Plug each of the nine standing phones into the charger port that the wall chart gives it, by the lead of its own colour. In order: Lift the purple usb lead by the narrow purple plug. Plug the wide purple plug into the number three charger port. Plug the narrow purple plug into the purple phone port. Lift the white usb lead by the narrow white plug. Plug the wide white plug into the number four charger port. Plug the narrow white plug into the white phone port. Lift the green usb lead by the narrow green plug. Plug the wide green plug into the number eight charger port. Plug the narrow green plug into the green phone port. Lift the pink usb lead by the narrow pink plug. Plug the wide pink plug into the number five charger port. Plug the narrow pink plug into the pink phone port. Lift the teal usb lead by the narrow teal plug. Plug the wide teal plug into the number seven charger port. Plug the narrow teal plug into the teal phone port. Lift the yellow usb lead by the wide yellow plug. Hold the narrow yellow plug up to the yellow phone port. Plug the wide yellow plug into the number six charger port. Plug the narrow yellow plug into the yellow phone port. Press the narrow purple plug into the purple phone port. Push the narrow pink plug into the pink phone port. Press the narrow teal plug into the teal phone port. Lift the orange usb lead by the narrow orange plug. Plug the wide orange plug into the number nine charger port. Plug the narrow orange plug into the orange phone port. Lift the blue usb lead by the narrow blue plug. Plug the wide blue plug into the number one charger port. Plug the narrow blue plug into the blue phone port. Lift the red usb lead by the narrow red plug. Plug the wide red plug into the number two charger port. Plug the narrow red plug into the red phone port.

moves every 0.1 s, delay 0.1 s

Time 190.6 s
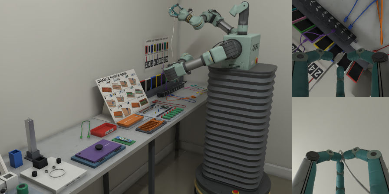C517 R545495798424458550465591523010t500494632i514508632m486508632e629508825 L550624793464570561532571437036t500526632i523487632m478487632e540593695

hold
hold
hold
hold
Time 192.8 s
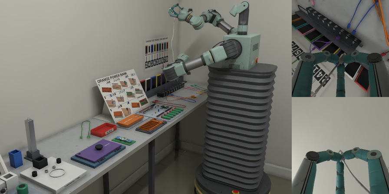C517 R545495798424458550465591523010t500494632i514508632m486508632e629508825 L552623794478569569520572434009t500513629i512496630m489495630e538592690

Rt500509492 Lt500505505i503494504m496496503
Lt500502502i502496503
Li501499500m499499500
Ri473494478 Li500501499m500500499
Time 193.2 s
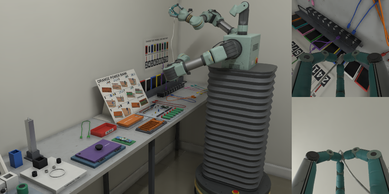C517 R545495798424458550465591523010t500494632i514508632m486508632e629508825 L552623794478569569520572434019t500517633i515490634m485491633e538592690

Rm527490475
Lm501501500
Rt500509493m526490476
Lt500501499i501500500m499500500
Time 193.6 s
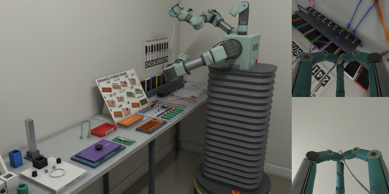C517 R545495798424458550465591523010t500494632i514508632m486508632e629508825 L552623794478569569520572434018t500517633i515492633m485491632e538592690

Lt500509499i508495500m492495500
hold
Lt500507500i506496500
hold
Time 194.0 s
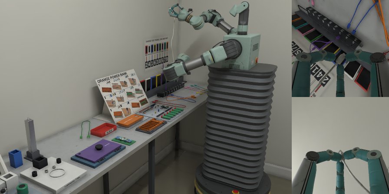C517 R545495798424458550465591523010t500494632i514508632m486508632e629508825 L552623794478569569520572434032t500525632i521488633m479488633e538592690

hold
Ri472494478
hold
hold
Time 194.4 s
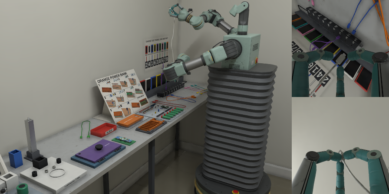C517 R545495798424458550465591523010t500494632i514508632m486508632e629508825 L552623794478569569520572434036t500526632i522487633m478487633e538592690

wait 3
Rm527491476
hold
L501499499500498500500
L503499499498489499500
L504499499497478498500
L506498500497470498500
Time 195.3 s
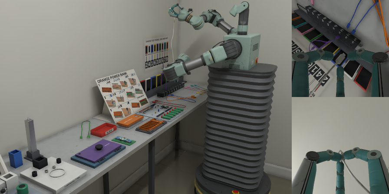C517 R545495798424458550465591523010t500494632i514508632m486508632e629508825 L552624794474570566526571435036t500526632i522487633m478487633e539592694

L506498500498466498500
L506498500500466500500
L505498500501467501500e520508541
L503498500501477501500
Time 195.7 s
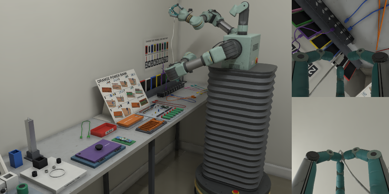C517 R545495798424458550465591523010t500494632i514508632m486508632e629508825 L553624794453572550550569448036t500526632i522487633m477487633e545596708

L502497500501488501500
L501498499
Rt500508494
hold
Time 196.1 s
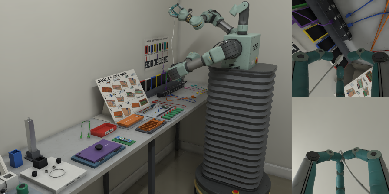C517 R545495798424458550465591523010t500494632i514508632m486508632e629508825 L553623794445571543557570457036t500526632i522487633m477487633e548596712

hold
hold
Ri472493478 L498499501501507501500t500497499i498501499m502501499
L495499502502513501500t500494498i494503497m506503497
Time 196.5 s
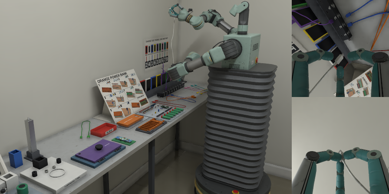C517 R545495798424458550465591523010t500494632i514508632m486508632e629508825 L553623794445571544556570456035t500526632i522487633m478487633e547596711

Rm527491475 L494499502502512501500t500494500i496503500m504503500
Li497502501m503502501
Li498502502m502502502
Lt500498501i496502501m504502501
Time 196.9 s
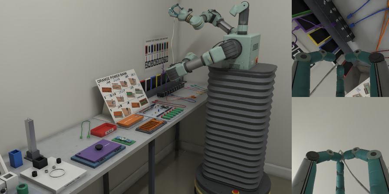C517 R545495798424458550465591523010t500494632i514508632m486508632e629508825 L552624795450570551551571452025t500520632i518490633m482490633e545595707

Lt500497500m504502500
Lt500498499i496502498m504502498
Lt500494496i491505494m509505494
Lt500499499i497502498m502502498
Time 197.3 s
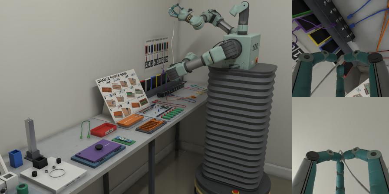C517 R545495798424458550465591523010t500494632i514508632m486508632e629508825 L552624795450570551551571452015t500517631i513493631m487492631e545595707

Lt500497498i495503497m505503497
Ri472493477 Li494502497m506502497
Lt500498499
Lt500499500i496501498m504501498
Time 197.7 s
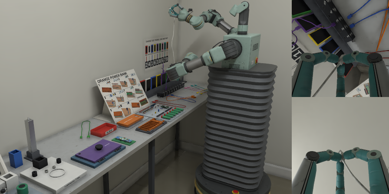C517 R545495798424458550465591523010t500494632i514508632m486508632e629508825 L552624795450570551551571452011t500514630i512494631m488494630e545595707

Lt500500501i497500499m502500500
Lt500501502i498500500m502499501
Lt500502502i499499500m501499501
Lm501499500
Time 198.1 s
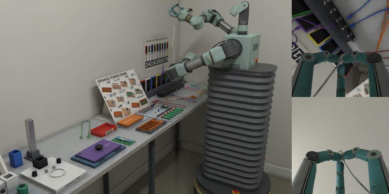C517 R545495798424458550465591523010t500494632i514508632m486508632e629508825 L552624795450570551551571452013t500515631i512494632m487494632e545595707

Rm527492475 Li500499500
Lt500501500m500499500
Lt500501501i502498501m499498501
Lm498498501
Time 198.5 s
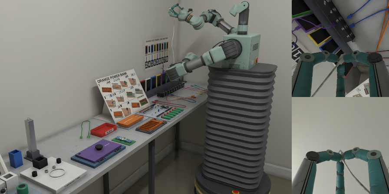C517 R545495798424458550465591523010t500494632i514508632m486508632e629508825 L552624795450570551551571452015t500516632i513493632m486493632e545595707

hold
Lm499499500
hold
Lt500498500i499501500m502501500
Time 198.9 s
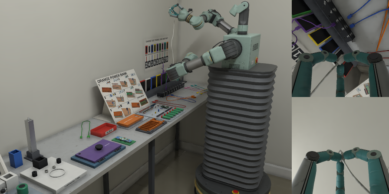C517 R545495798424458550465591523010t500494632i514508632m486508632e629508825 L552624795450570551551571452018t500517633i515491633m485491633e545595707

Lt500494500i496503500m505503500
hold
Lt500495500i495502500m502501500
Lt500495499i500499499m500499499
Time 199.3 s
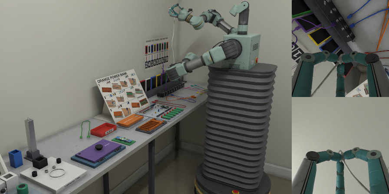C517 R545495798424458550465591523010t500494632i514508632m486508632e629508825 L552624795450570551551571452011t500512633i513493634m487494634e545595707

Lt500496497i492504495m508504495
Lt500491492i484509486m518509486
Lt500486487i477513478m524513478
Rt499507494 Lt500486488i477512478m524512478
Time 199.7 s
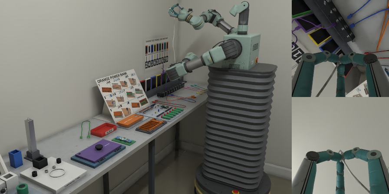C517 R545495798424458550465591523010t500494632i514508632m486508632e629508825 L552624795450570551551571452007t500509631i512494632m488495632e545595707

Rt499507494
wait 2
Re498504501
Rt499507495e493518507
Rt499507495e488532511
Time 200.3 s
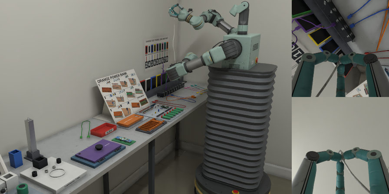C517 R545495798424458550465591523010t500494632i514508632m486508632e628510826 L552624795450570551551571452007t500509631i512494632m488495632e545595707

Rt499507495e484542513
Rt499507495e483543510
Rm528492474e482544507
Rt499507495e482545504
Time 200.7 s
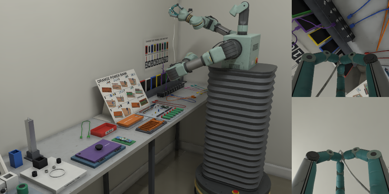C517 R545495798424458550465591523010t500494632i514508632m486508632e623524830 L552624795450570551551571452007t500509631i512494632m488495632e545595707

Re483543501
Rt499507495m527492475e484541498 Lt500486489i476511478m525511477
Rt499507495e489530498
Rt499507495
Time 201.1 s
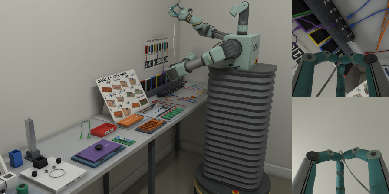C517 R545495798424459550465591523010t500494632i514508632m486508632e617538830 L552624795450570551551571452007t500509631i512494632m488495633e545595707

Rt499507495m528492474
Rt499507495
hold
Rt499507495m528492475
R503499502t499507495
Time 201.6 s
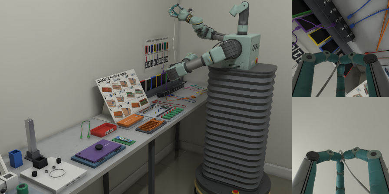C517 R545495798424458550465591523010t500494632i514508632m486508632e616540829 L552624795450570551551571452007t500509631i512494632m488494633e545595707

R509501511498499500500t499507495
R517504524494498500500
R528510541489496500500
R536517554483494500500
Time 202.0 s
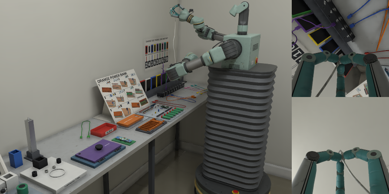C517 R549496805423461551465592517010t500494632i514508632m486508632e622542835 L552624795450570551551571452007t500509631i512494632m488494633e545595707

R540525559478493501500t499507495e553529542 L501498499
R539531558474493502500t499507495e556530538 L499496497500499501500
R536539554469493502500t499507495 L496493493500498500500t500487490m526510477
R532545550465493502500t499507495 L493491490499496500500
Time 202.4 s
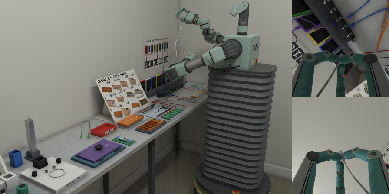C517 R563508826419475553462592486010t500494632i514508632m486508632e641553849 L551623794449570551551572452007t500509631i512494632m488494633e544595707

R528550544461494503500t499507495 L490488487499495499500
R524554538459496504500t499507495 L488487485499494499500i475511477
R520557532457499504500t499507495m528493475 L487485484499493499500
R516558526457501504500t499507495 L486485485498493500500
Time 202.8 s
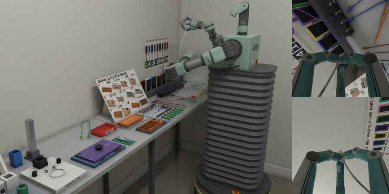C517 R572527841416498555460572442010t500494632i514508632m486508632e658566855 L547619790447571546555570455007t500508631i512494632m488494633e542593705

R512558520457503504500t499507495 L486486486498493500500
R509558516457505504500t499507495i473493478 L486487487498494499500
R506558512457508503500t499507495 L488488489499495499500
R504558509458510503500t499507495 L489489491499495499500
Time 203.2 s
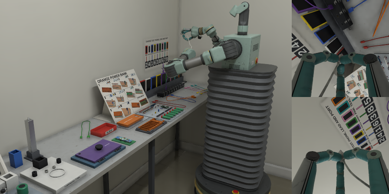C517 R575549848419522554454531417010t500494632i514508632m486508632e666575855 L542615785444572540559569458007t500508631i512494632m488494633e540589703

R502558505458512503500t499507495i472493477 L490492494499496499500
R500558502459514503500t499507495 L491494496499497498500
R497558498460516502500t499507495 L493496499t500488491m526510476
R494557493461518502500t499507495i473493478 L494497501499499498500
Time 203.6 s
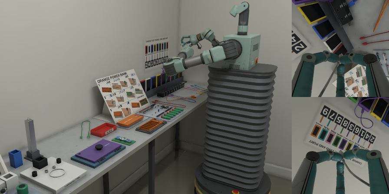C517 R576571850425545549440487421010t500494632i514508632m486508632e668583853 L539613784444574537562567459007t500508631i512494632m488494633e539586703

R491555488462521501500t499507495e482523488 L493498502498500498500
R490555485463523501500t499507495m528493474e479523486 L492498504498500497500
R488555483464525500500t499507495i472493477e476523484 L491498505498500497500
R488556482465526499500t499507495 L491499505499500497500
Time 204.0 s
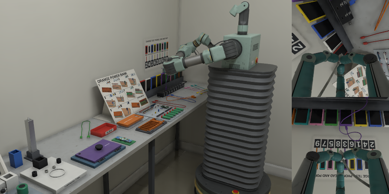C517 R572592846436565542424456453010t500495632i514508632m486508632e662591849 L536613786446576535564564458007t500508631i512494632m488494633e539585703

R487556481466528498500t499506495i473493478 L489498506499500497500i474511476m527510475
R486557481468529498500t499506495m528493475 L488498507498500496500
R485559480470531497500t499506495 L485498509497500495500
R485561480471532496500t499507495i473493477m528492474e475526475 L483498510497500494500
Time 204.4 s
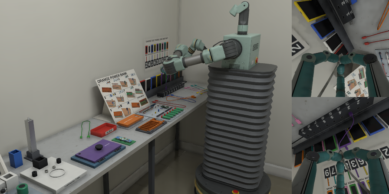C517 R568613839451581532415448501010t500494632i514508632m486508632e654598843 L531613789450580533567560456007t500508631i512494632m488494633e539584705

R485563481474532495500t499507495e476528472 L480497512497500493500
R485564483477530495500t499507495 L477497514496501492500
R486560488484523496500t499506495m528493475 L473497517495501491500
R487552495490515497500t499506495 L471498518495501491500
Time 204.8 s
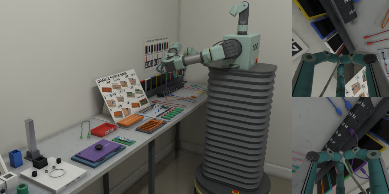C517 R562636833466592522421460545010t500494632i514508632m486508632e647607834 L524613794458586529572551453007t500508631i512494632m488494633e540581710

R485540504t499507495 L472497517496501491500
R481529510t499507495m528492474 L477498515496501492500t500489492i474511475
R476520515500500501500t499506495 L485497509
R474515516t499506495m528493475 L493498504499500498500t500485487i476513478m525513477
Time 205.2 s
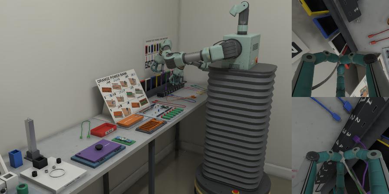C517 R556649836469593520423463552010t500494632i514508632m486508632e643611828 L515613800467591524576541450007t500508631i512494632m488494633e542576717

R477510514t499506495
R483506510t499507495
R490501505t500516485i476486479m524486479
hold
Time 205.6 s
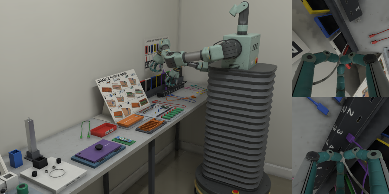C517 R549652841469593520423463552009t500495632i514508632m486508632e637609826 L514613800467591524576541450007t500508631i512494633m488495633e542576718

hold
Rt500517485
hold
R501499499
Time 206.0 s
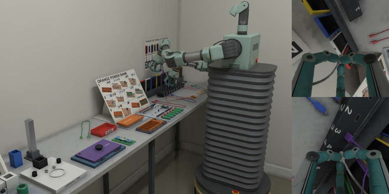C517 R548652841468593520423462551009t500494633i514508633m486508633e637609826 L514613800467591524576541450007t500508631i512494633m488495633e542576718

hold
L501498498
L501498497
hold
hold
